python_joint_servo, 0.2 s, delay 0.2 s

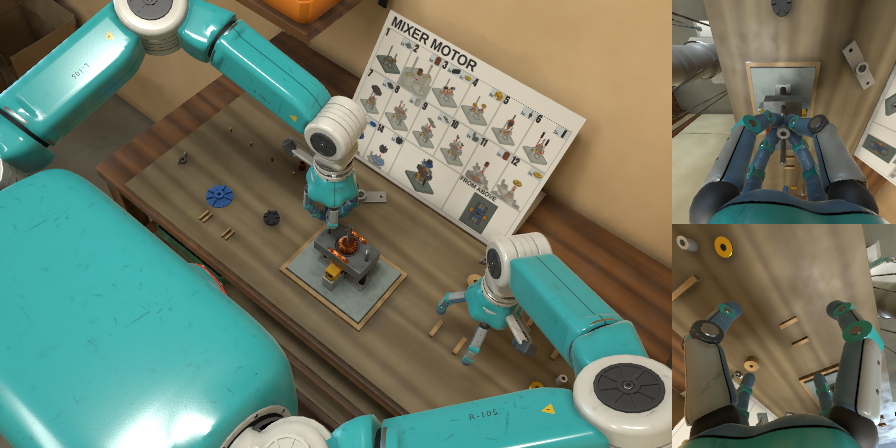R joints 102 69 -115 109 103 -59 -54, 439 -309 120, 1 0 -100, -26 96 0, 114, tips 0 -64 123, 64 0 123, 0 64 123, -63 0 123. L joints 108 25 -96 90 -69 69 126, 415 -10 170, 0 -1 -100, 70 71 0, 7, tips 0 9 123, 10 0 123, 0 -12 123, -11 0 122. Torso joints 500. Base. Camera -55 -352 1034, 45 31 -84, 64 -77 6
right.servo_j([1.784, 1.200, -2.009, 1.894, 1.795, -1.026, -0.951])
right.gripper.move(0.114)
right.move_thumb(0.000, -0.064, 0.123)
right.move_index(0.064, 0.000, 0.123)
right.move_middle(0.000, 0.064, 0.123)
right.move_ring(-0.063, 0.000, 0.123)
left.servo_j([1.894, 0.428, -1.679, 1.563, -1.212, 1.207, 2.195])
left.gripper.move(0.007)
left.move_thumb(0.000, 0.009, 0.123)
left.move_index(0.010, 0.000, 0.123)
left.move_middle(0.000, -0.012, 0.123)
left.move_ring(-0.011, 0.000, 0.122)
torso.move(0.500)
base.move(0.000, 0.000, 0.000)

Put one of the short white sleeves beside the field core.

right.move_middle(0.000, 0.063, 0.123)
right.move_ring(-0.064, 0.000, 0.123)
left.servo_j([1.890, 0.431, -1.682, 1.571, -1.217, 1.201, 2.199])
left.gripper.move(0.000)
left.move_thumb(0.000, -0.004, 0.115)
left.move_index(-0.009, 0.000, 0.111)
left.move_middle(0.000, 0.006, 0.111)
left.move_ring(0.007, 0.000, 0.112)
